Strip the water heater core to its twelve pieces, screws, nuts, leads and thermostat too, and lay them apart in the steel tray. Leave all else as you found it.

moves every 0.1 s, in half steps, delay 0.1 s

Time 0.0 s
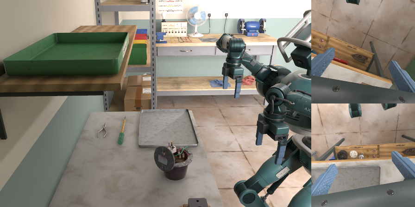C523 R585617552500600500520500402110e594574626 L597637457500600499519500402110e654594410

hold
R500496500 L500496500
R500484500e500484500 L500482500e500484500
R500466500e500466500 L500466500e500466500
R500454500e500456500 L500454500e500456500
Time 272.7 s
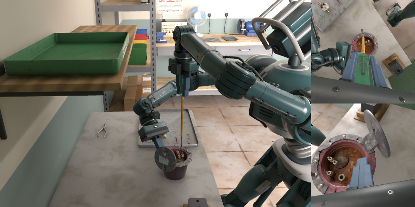C523 R509654477540570440423490437000e539605563 L525596494500600500562500422023e552559427

L498514499500476500500
L498514499500470500500
L496514501500472498500
L496514501500482498500
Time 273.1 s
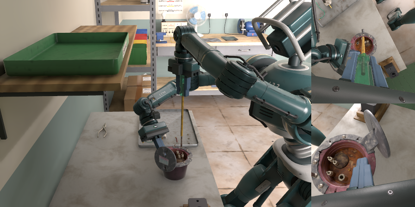C523 R509654477540570440423490437000e539605563 L525596493499600500575500434023e553558426

hold
hold
hold
L498514499500454498500e507490496
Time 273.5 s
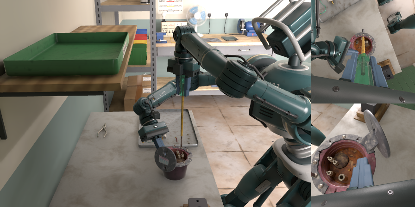C523 R509654477540570440423490437000e539605563 L525596493500600500578500437023e553558426

L498516499500408498500
L500516500500390498500
L500518500500388498500
L498518500500390498500
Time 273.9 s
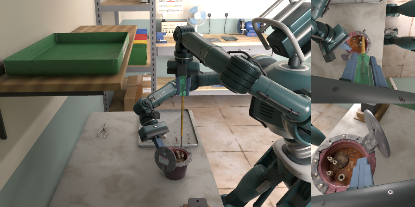C523 R509654477540570440423490437000e539605563 L525596493499600500599501487023e555555426

L498518500500388498500e513478503
L499518502500388498500e516476506
L499518502500388498500e514478507
L497518503500388498500e512480507
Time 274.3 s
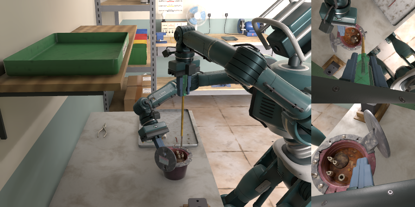C523 R509654477540570440423490437000e539606563 L525596494499600500570501572023e559548427

L497518503500388498500e515480509
L496518501500388498500e517480510
L496518501500388498500e517480510
L496518501500388498500e517478512
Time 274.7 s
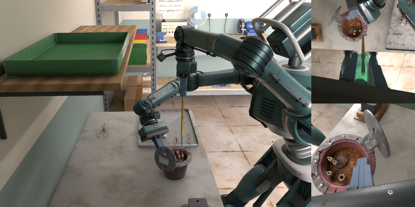C523 R509654477540570440423490437000e539606563 L525595494499600500494500600023e564542430

L497518503500388498500e518478514
L496518501500388498500e520478516
L496518501500396498500
L496518501500434500500
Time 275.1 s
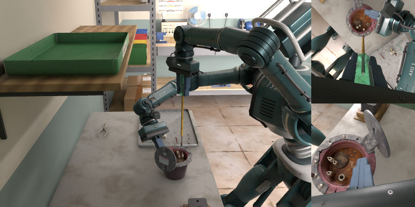C523 R509654477540570440423490437000e539605563 L525595494500600499429500570023e567538432

hold
hold
hold
L498508500502542500500
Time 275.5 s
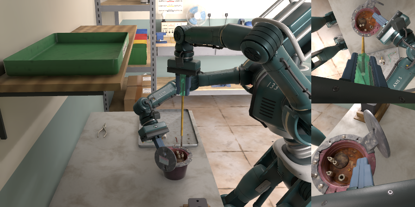C523 R509654477540570440423490437000e539606563 L525595494499600499412500548023e569536434

L498498500502588500500
L498496499501602498500
L498496499502604500500
L500498500502602501500e483520488
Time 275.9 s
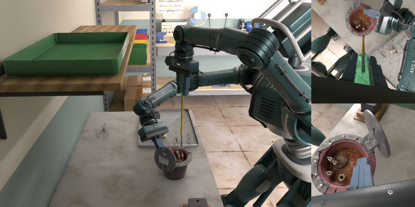C523 R509654477540569440423490437000e539606563 L525595494500600500448500585023e565540431

L500500498500602500500
L500500498500602500500
L498502499502602500500
L498502499502604500500
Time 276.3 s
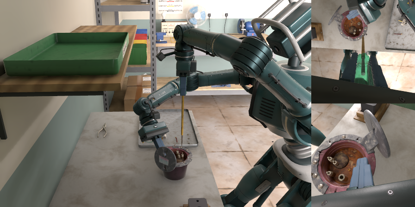C523 R509654477540569440423490437000e539606563 L525595494500600500523500597023e561545428

L498500499500604500500e486518495
L498500499500602502500
L498500500502602500500
L498502499502602500500
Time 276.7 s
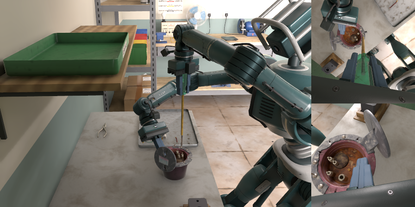C523 R509654477540570440423490437000e539605563 L525595493500600500590500543023e557552427

L498502499500602500500
L498500500500604500500e490516500
L498500500500604500500
L498502500502602500500
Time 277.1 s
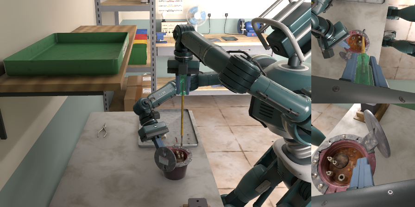C523 R509654477540570440423490437000e539605563 L525595493500600500597500476023e555555426

L496504501502594500500
L496502501500558500500
L498500500500520500500
L500500500500504500500
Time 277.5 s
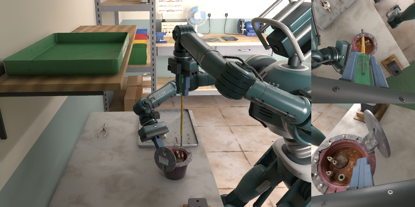C523 R509654477540569440423490437000e539605563 L524595493500600500564500423023e552559427

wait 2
L498502500
hold
L498504500
L498506500
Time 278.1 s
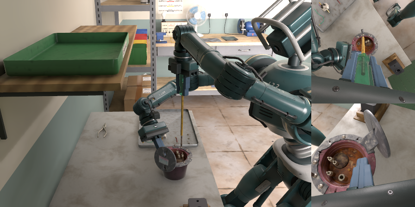C523 R509654477540569440423490437000e539605563 L525595493500600500562500422023e552559426

L498510499
L498512499500498500500
L498514499500488500500
L498514500498476500500
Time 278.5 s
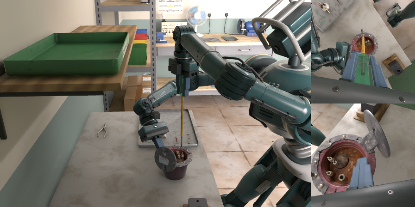C523 R509654477540570440423490437000e539605563 L525596493500600500564500423023e552560426

L498514500498470500500
L498514499500472500500
L496514499500482498500
hold
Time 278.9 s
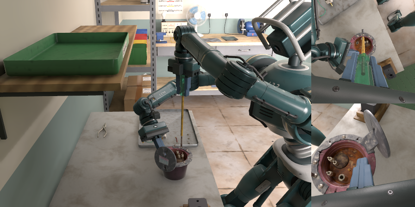C523 R509654477540570440423490437000e539605563 L525596493499600500576501435023e553559426

hold
hold
L498514500500454500500e507490496
L498514500498406499500e514480497
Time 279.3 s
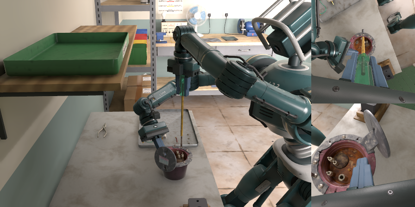C523 R509654477540570440423490437000e539605563 L525596493500600500578500437023e553559426

L498516500498390499500
L498516499500388498500
L500516498500390498500
L500516500498390499500
